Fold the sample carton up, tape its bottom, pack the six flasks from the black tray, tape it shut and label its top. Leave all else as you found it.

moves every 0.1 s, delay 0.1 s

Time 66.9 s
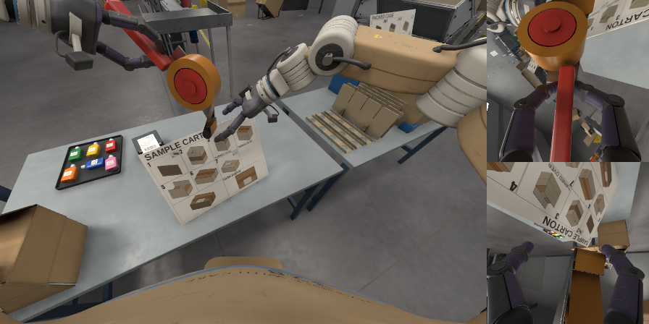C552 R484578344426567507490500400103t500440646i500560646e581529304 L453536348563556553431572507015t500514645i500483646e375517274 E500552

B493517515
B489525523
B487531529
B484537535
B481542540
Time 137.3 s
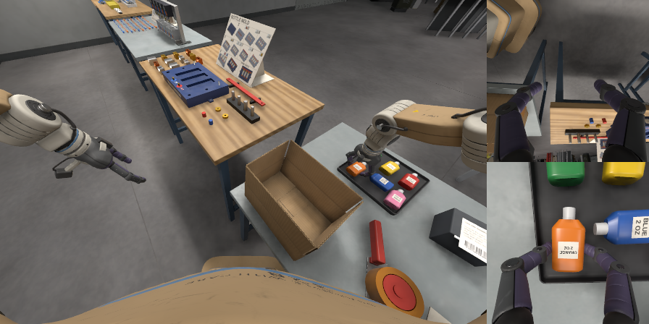C552 R621643351523596513548500413040t500471646i500529646e605547295 L416602320519595524429497570080t500548646i500452647e366531266 E500552

R496463497
R485456493499500501500
R474456490498499502500
R464457487498499502500
R459460485498500502500
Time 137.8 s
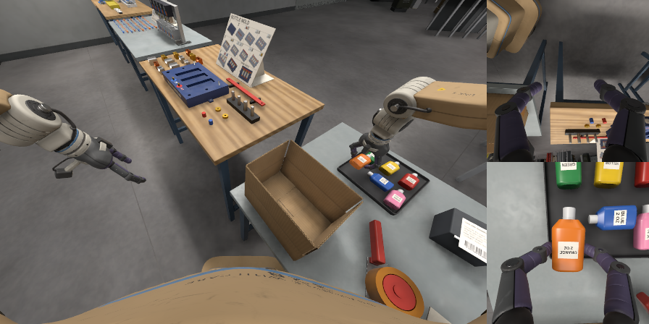C552 R614626349522597513549501413040t500472646i500529646e610534293 L416602320519595524429497570080t500548646i500452647e366531266 E500552

R456460484498500502500e489471502
R455460484498499503500e483465503
R455459483497499503500e479461501
R456460483497499503500e476464501
R456460484497500502500e475466499
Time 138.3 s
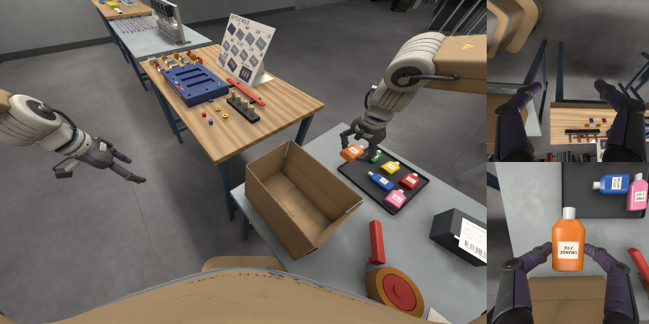C552 R591605342518598512551501414040t500472646i500529646e606517292 L416602320519595524429497570080t500548646i500452647e366531266 E500552

R460463485497500502500e474469498
R474476489e482480498
Re492493500
R500499498499500501500
R501499499
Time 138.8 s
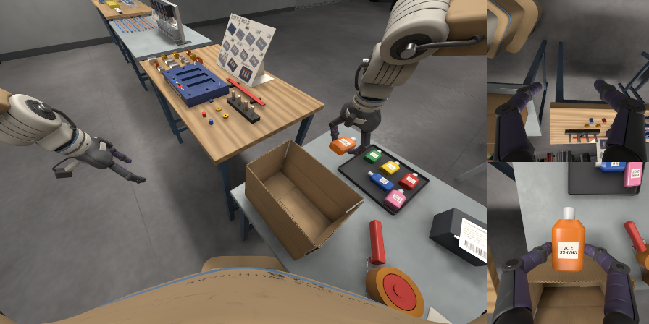C552 R575591336515598509551500414040t500472646i500529646e597504290 L417602320519595524429497570080t500548646i500452647e366531266 E500552

R496498497
R475497491499499502500
R453496484498498503500e473491505
R442495480498498503500e466489505
R441494479498498503500
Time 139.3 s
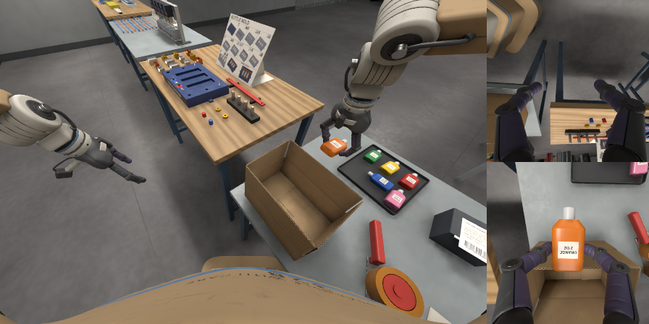C552 R561590332512599508553500415040t500472646i500529646e588501292 L416602320519595524429497570080t500548646i500452647e366531266 E500552

R442495479498498503500
R444500480498498504500
R453516483
R467535488498499503500
R482551493
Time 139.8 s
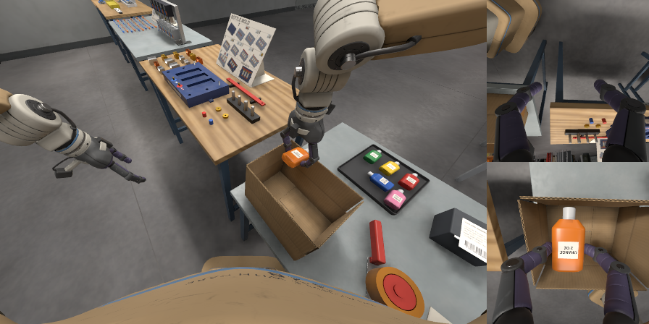C552 R535591323508600506555500417040t500472646i500529646e574502295 L417602320519595524429497570080t500548646i500452647e366531266 E500552

R496558498
R501562499
R502563499
R502560500
R503555500
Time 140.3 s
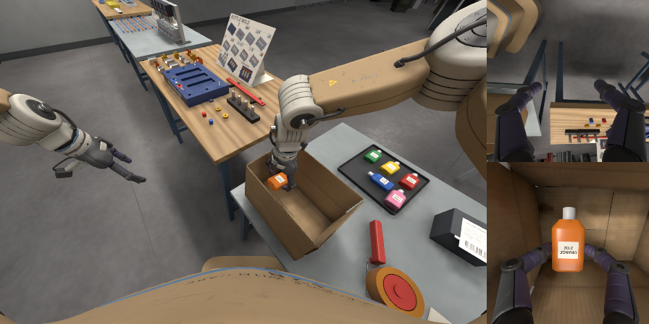C552 R530623321506600503556499417040t500472646i500529646e568523303 L417602320519595524429497570080t500548646i500452647e366531266 E500552

R503543499
R503526499
R503512499
R502503500t500510497i500485496
R502500500501500500500t500503499i500495499
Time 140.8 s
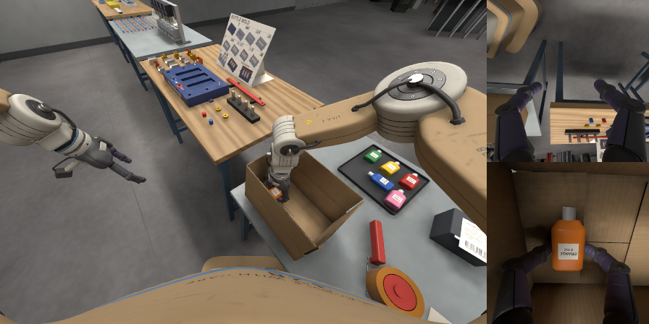C552 R530642321506600504556500417040t500472646i500529646e565538305 L417602320519595524429497570080t500548646i500452647e366531266 E500552

Rt500499500i500501500
R501499499t500497500i500503500
Rt500495500i500505500
Rt500494500i500505500
R501499499t500496500i500503500
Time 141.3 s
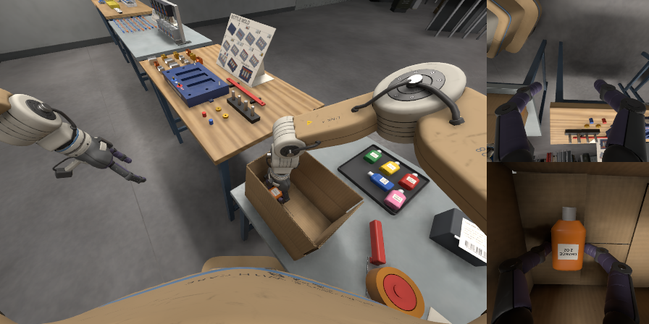C552 R530643322506600504556500417047t500468646i500532646e565538305 L417602320519595524429497570080t500548646i500452647e366531266 E500552

Rt500499500
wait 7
R502498499
hold
R501499499
hold
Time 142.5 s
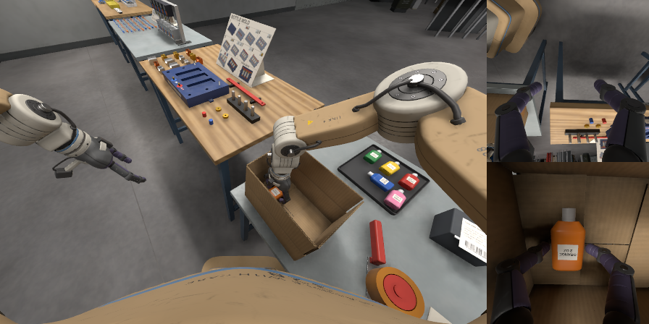C552 R530643322506600505556500417053t500465646i500535646e566538305 L417602320519595524429497570080t500548646i500452647e366531266 E500552

R501496499
R501482499
R501465499
R501448498
R500436498
R500431498e505452489
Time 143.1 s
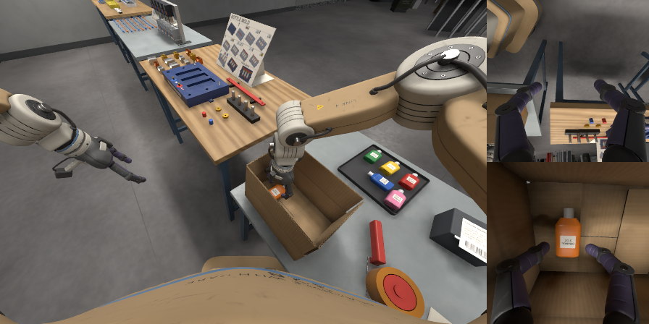C552 R530625322506600505556501417053t500465646i500535646e570523303 L417602320519595524429497570080t500548646i500452647e366531266 E500552

R501431499499501500500t500498500i500502500
R503433502499506501500
R506441504500513502500e506464483
R510457509500522503500e507473486
R512475512500529505500e510490494
